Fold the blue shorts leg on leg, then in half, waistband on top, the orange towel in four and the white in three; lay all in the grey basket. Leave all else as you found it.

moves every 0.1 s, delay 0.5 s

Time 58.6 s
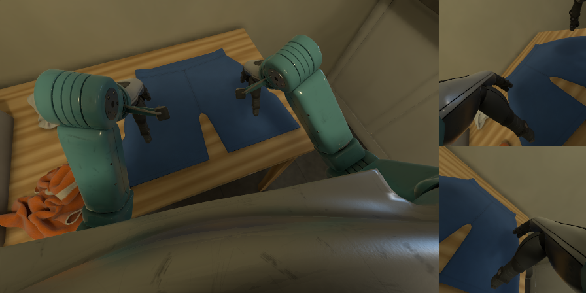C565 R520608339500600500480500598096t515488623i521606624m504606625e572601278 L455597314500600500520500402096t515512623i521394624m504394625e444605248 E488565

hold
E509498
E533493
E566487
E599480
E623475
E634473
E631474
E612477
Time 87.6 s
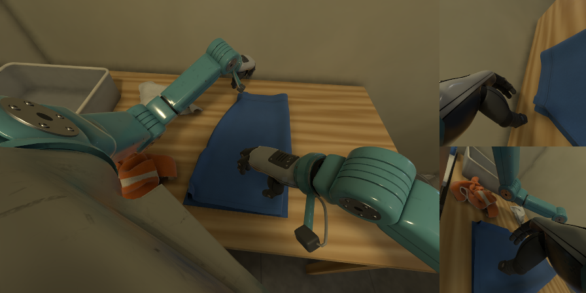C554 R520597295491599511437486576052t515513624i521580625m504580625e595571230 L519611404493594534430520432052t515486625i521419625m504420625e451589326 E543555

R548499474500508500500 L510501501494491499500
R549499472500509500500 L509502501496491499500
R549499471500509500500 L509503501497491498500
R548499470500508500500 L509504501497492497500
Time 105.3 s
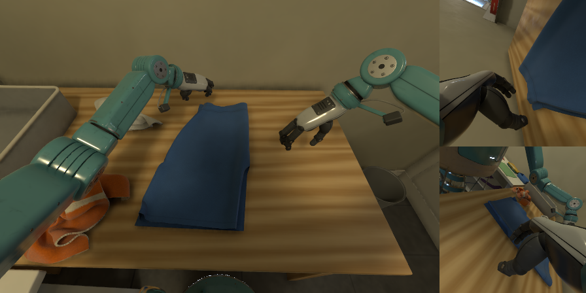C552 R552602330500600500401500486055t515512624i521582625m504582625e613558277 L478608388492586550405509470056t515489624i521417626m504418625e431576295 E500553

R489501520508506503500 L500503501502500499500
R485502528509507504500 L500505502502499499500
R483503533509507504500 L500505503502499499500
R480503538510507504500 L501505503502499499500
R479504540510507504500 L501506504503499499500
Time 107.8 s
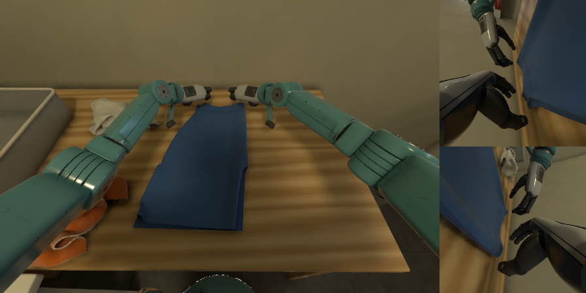C552 R521619395506578563408480534055t515512624i521582625m504582625e572572295 L478619396495577563408520468056t515489624i521417626m504418625e435580292 E500553

R500510498 L503510498i500497500
R500511498 L502511498
R499512498 L503512498
R500512498 L503512498
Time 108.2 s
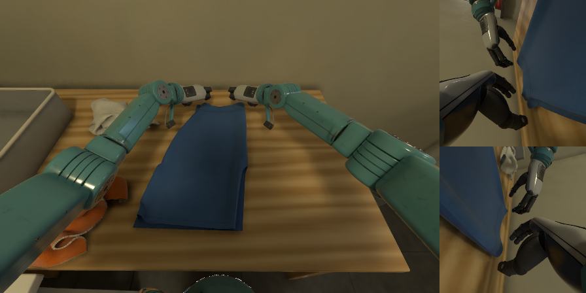C552 R521620395507577563409479535055t515512624i521582625m504582625e571572295 L478620396495577563408520468057t515489624i521417626m504417625e436580292 E500553

R500510498 L503510499
R500507499 L502508499
R500504499
hold
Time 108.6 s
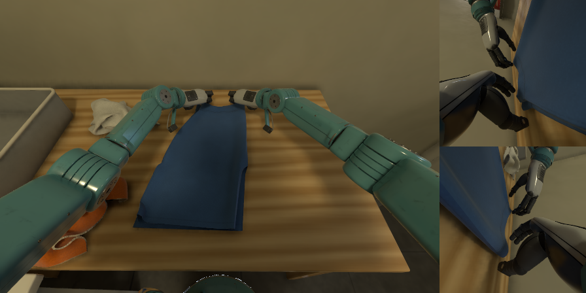C552 R521624395506577563409479535055t515512624i521582625m504582625e570574295 L478624395495577563408520468063t515492624i521414626m504414625e437580292 E500553

R500502500 L499503500500500500500
Lt503500501
hold
Rt501503500i500497500m500497500 Lt502496501i500502500m500503500
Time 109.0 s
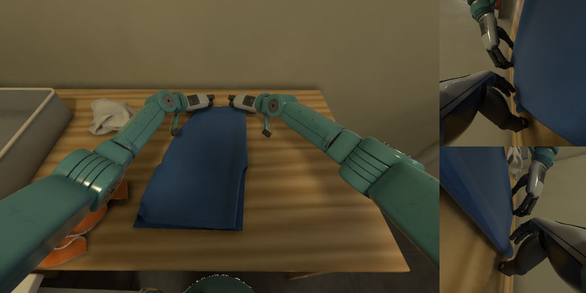C552 R521627394507577564409479535055t515512624i521582625m504582625e569575294 L480627395495577563408520468064t514493624i521414626m504414625e439581292 E500553

R499502501500500501500t501505500i500495500m500495500 L500503500500500499500t502496500i500504500m500505500
R498502501501500502500i500495500m500495500 L502503501500500498500
R497502501501500502500t501505500i500495500m500495500 L503503501i500504500m500505500
R497502501500500502500t502504500i500495500m500495500 L503503501501500498500t503496500i500505500m500505500
R497502501500500502500t502504500i500495500m500495500 L503503501501500497500m500505500
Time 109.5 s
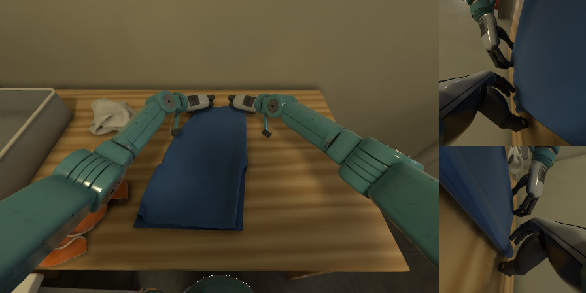C552 R521627394507577563409479535055t514512624i521582625m504582625e569575294 L480627395495577564407520468064t513493625i521414626m504414625e439581292 E500553

R497502501501500503500t502504500i500495500m500495500 L503503500t503495500i500505500m500505500
R497503501501500503500i500495500m500495500 L504503500500500498500i500505500m500505500
R497503501t503504500i500495500m500495500 L504503501500501498500t504495500i500506500m500505500
R497503501500500502500i500495500m500495500 L503503501500501497500t504495500i500506500m500505500
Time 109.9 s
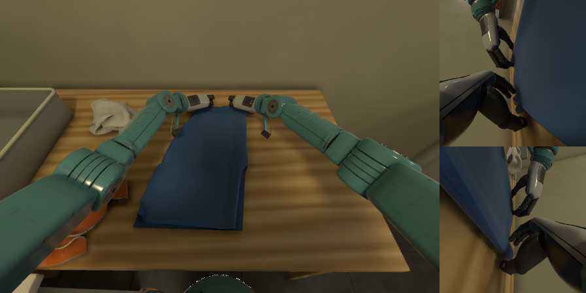C552 R520628394505577564409477535045t513516624i521576625m504576625e568576294 L480627395496577564408521468057t512491624i521419626m504420625e439580292 E500553

R496503501501500503500t503504501i500495500m500495500 L503504501t504495501i500506500m500505500
Rt503504501i500495500m500495500 L503504500500500498500t504495501i500506500m500505500
R497503500500500502500t503504501i500495500m500495500 L504504500500500498500t504495501i500506500m500505500
R496504501500500503500t504506500i500495500m500495500 L504504500500500498500t504494500i500506500m500505500
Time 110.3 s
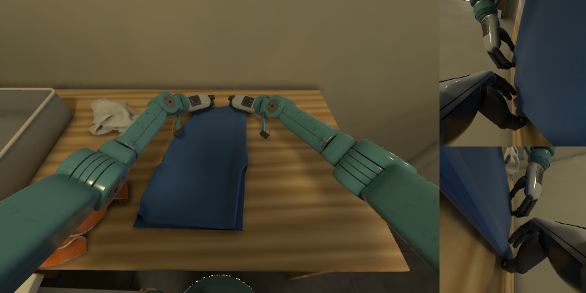C552 R519628395503576565410474535036t512519624i521570625m504570625e566577294 L482627396497576565408524468048t511488624i521425626m504426625e440580292 E500553

R496504501t504506500i500495500m500495500 L504504500500500497500t505493500i500506500m500505500
R497504500501499502500t504507500i500495500m500495500 L503504500t505493500i500507500m500505500
R497504500501499502500t504506500i500495500m500495500 L503504500500500498500t505493500i500507500m500505500
R497503500500500502500t504506500i500494500m500495500 L504504500500500498500t504493500i500507499m500505500
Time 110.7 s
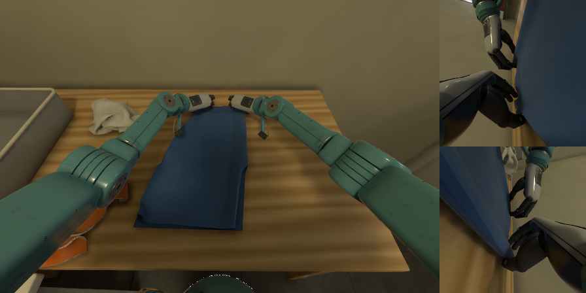C552 R518628396501575566410472534027t512523624i521564625m504564625e565577294 L483627397499576565409527468038t511485624i521432626m504432625e442579293 E500553

R498503500t504506500i500494500m500495500 L504504501500500498500t504493500i500507499m500505500
Rt503506500i500493500m500494500 L504504501500501498500t504493500i500507499m500505500
Rt503506500i500493499m500494500 L503504500500501498500t504493500i500506500m500505500
Rt503507499i500493498m500494499 L502504499500500498500t504493500i500506500m500506500
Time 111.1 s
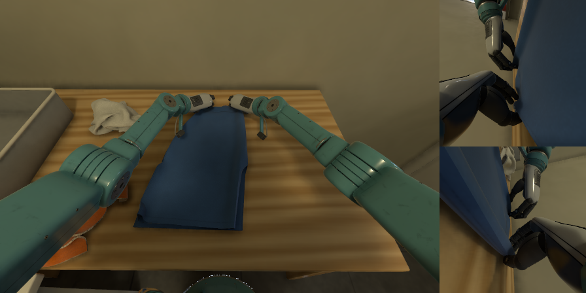C552 R517628396499574567411468534015t511528624i521559626m504558626e563578293 L484628397501575566410529468026t511479624i521439626m504438625e443579293 E500553

Rt502504500i500496499m500497499 Lt503493500i500506499m500506500
Rt503514496i499489496m500495497 Lt503493500i500506499m500506500
Rt504524491i498482493m500491495 Lt502493499i500503499m500505499
Rt505532486i498477489m501488493 Lt502496499i500504499m500502499
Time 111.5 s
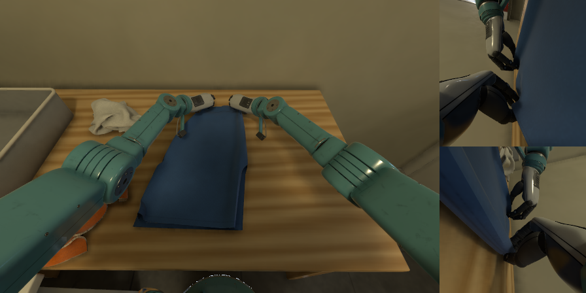C552 R516628396498574567412467534006t513532625i521554627m504552626e562578293 L485628397503575567410531469014t511474624i521445626m504444626e445577294 E500553

Lt503485496i499510496m501505497
Ri495479490m502489494 Lt504474491i498517492m501508495
Lt505468487i497522489m501511494
Li497521490
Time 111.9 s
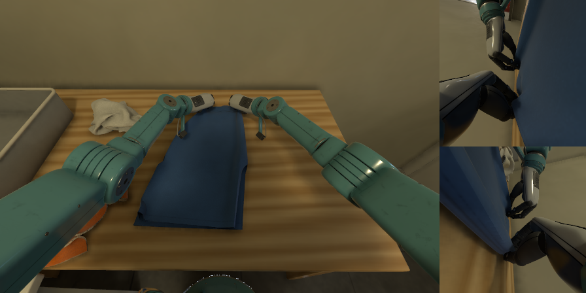C552 R516628396498574567412467534001t513535625i522551626m504550626e562578293 L486628397504574567411533469005t513469625i521449626m504451626e446577294 E500553

hold
Lm498511494
Lt504469487
hold
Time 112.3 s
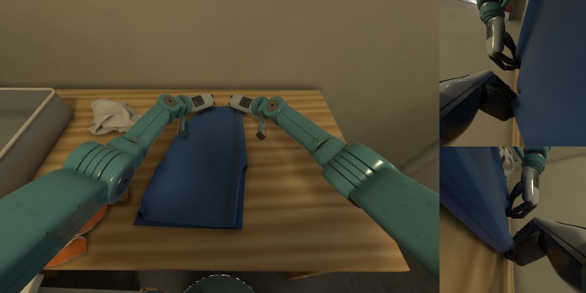C552 R516628396498574567412467534000t513537624i521550626m502549625e562578293 L486627397504574567411533469002t513467625i522450625m504451625e446577294 E500553

R501503500 L499504499e496499501
R501501500 L499503499e493500501
R501499500t505530487 L498500499
R501496499 L499497499
R500492499498499499500 L499493498498501501500
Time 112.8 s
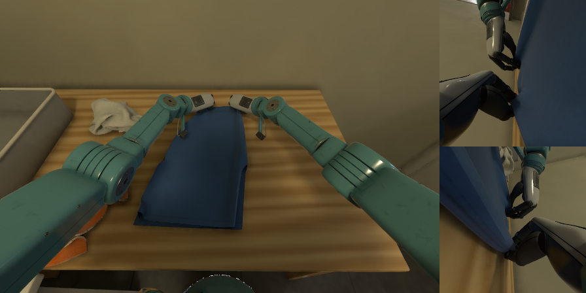C552 R516628396498574567412467534000t513537624i522550626m502549625e562578293 L486627397504574567411533469001t514467625i522451625m508451626e446577294 E500553

R501489498496499498500 L500489497496501502500
R501485496495499497500e517485507 L500485496496501503500
R501483495495499497500e518484506 L499484495496501503500e482496502
R501482494495499498500e516485505 L499483494495501503500e483494502
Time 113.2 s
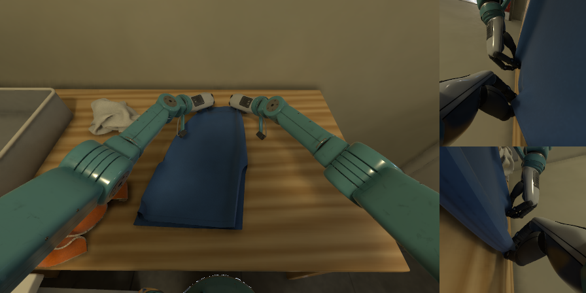C552 R516627396498575567412467534000t513537624i522550626m502549626e563578293 L486627397504574567411533469001t514467625i522451625m508451626e443577294 E500553

R501483494495499498500i496478489 L498483493495501503500
R502485495495499497500 L499484494495501503500
R501488496496499497500 L499488496495501502500
R501493498497500498500m503489494 L499493498
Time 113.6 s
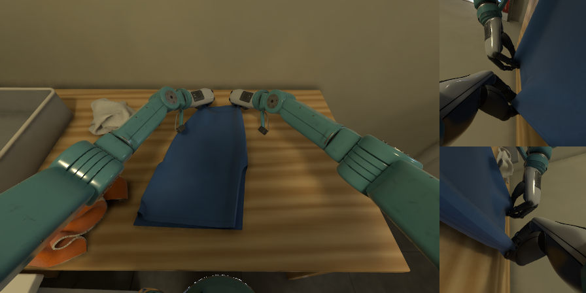C552 R516622394500578563410472534000t513537624i522550626m502549626e568575294 L486622395502578563409528468001t514467625i522452625m508451626e439578294 E500553

Ri496478489 L499498499499500501500
L499500500
R501501500
hold
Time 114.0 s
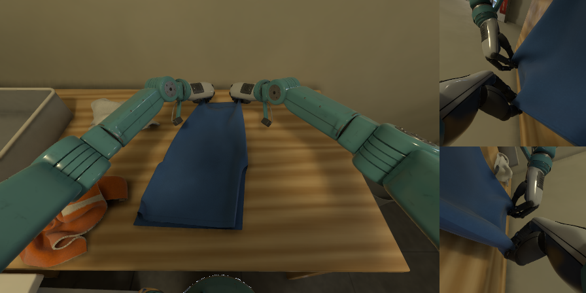C552 R517615392502582557409478534000t514537624i522550626m502549625e574568297 L485615393500582557408522468001t514467625i522451625m508451626e433575295 E500553

hold
R501495496500499499500 L499495496500501501500
R501489492501499498500 L499488492501501502500
R500483487501499497500 L499483487501501503500
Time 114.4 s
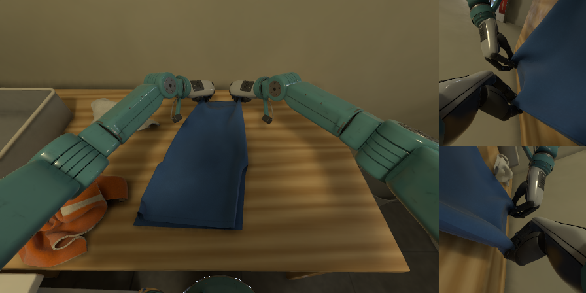C552 R516614391502583556409479535000t514537624i522551626m502549626e574568297 L485614392499583556408521468001t514467625i522451625m508451626e432574295 E500553

R500480484501499497500 L500481484501501503500
R500478482501499497500 L500479482501501503500
R500478481501500497500 L500478481501501503500
R500479480501500497500 L499479480501501503500
R500480480500499497500 L499481479500501503500
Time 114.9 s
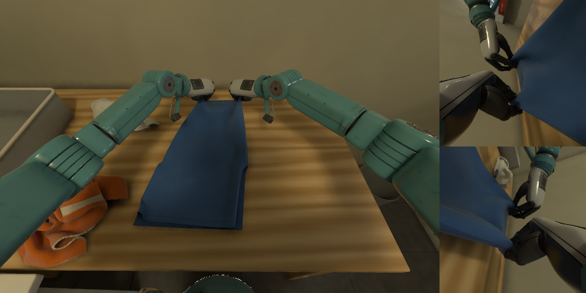C552 R516611389503582556408481534000t514537624i522551626m502549626e576567297 L485611390498582557407519469001t514467625i522451625m508451626e430575295 E500553

R500482479500499497500 L499483479500501503500
R500484477501500497500 L499484478501500503500
R500486475501500497500 L499485475501500503500
R500486474500500497500 L500485474501500503500
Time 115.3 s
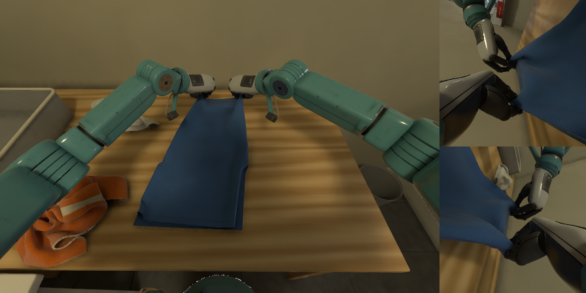C552 R516602381506581558407484533000t514537624i522551626m502549626e584565295 L485602382495581558406516470001t514467625i522451625m508451626e423576293 E500553

R501486474500500497500 L499487475501500503500
R501488476501500497500 L499488476501500503500
R500491480501500497500 L499491480500500503500
R500494485500501497500 L499493484500500503500
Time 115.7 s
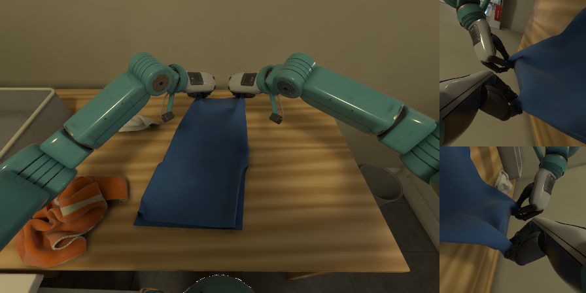C552 R516595372509580559406487532000t514537624i522551626m502549626e590563293 L485595373492580559405512471001t514467625i522451625m508451626e417577291 E500553

R501496492 L499497491
R501498497500500499500
hold
L499500501
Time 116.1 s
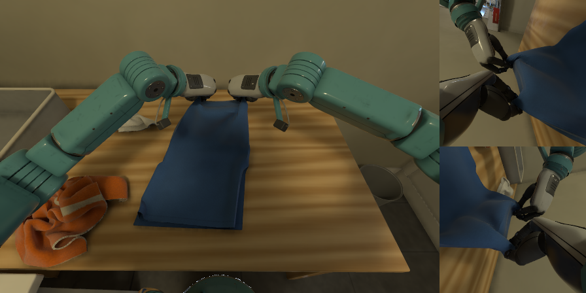C552 R516590361512579560406490532000t514537624i522551626m502549626e594563291 L485589362489579560405509471001t514467625i522451625m508451626e413577289 E500553

R501501501500500499500
hold
hold
hold
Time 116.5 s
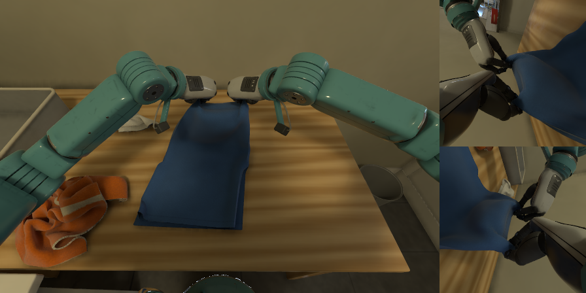C552 R515588358514579560406492532000t514537624i522551626m502549626e595562291 L485588359487579560405508470001t514467625i522451625m508451626e412577288 E500553

hold
B495500500
B482500500
B467500500
B455500500
B450501500
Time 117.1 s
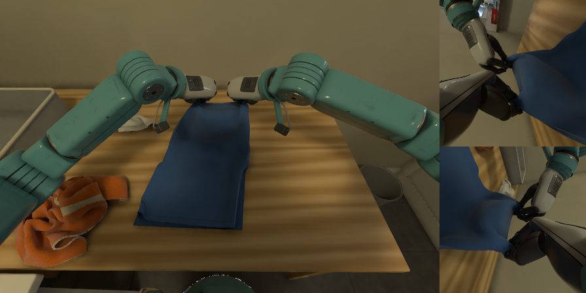C552 R515588358514579560406492532000t514537624i522551626m502549626e595562291 L485588359487579560405507470001t514467625i522451625m508451626e412577288 E500553

B452501500
B461500500
B475500500
hold
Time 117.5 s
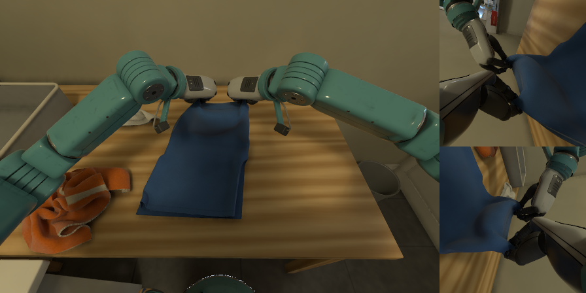C552 R515588358514579560406492532000t514537624i522551626m502549626e595562293 L485588359487579560405507470001t514467625i522451625m508451626e412577291 E500553

hold
hold
hold
hold
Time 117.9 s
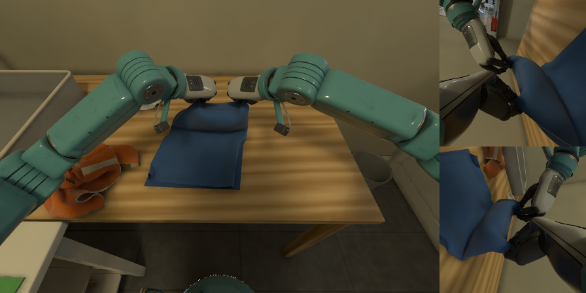C552 R515588358514578560406492532000t514537624i522551626m502549626e595562293 L485588359487579561405508470001t514467625i522451625m508451626e412578291 E500553

hold
hold
hold
R500500500500500500500 L500500500500500500500
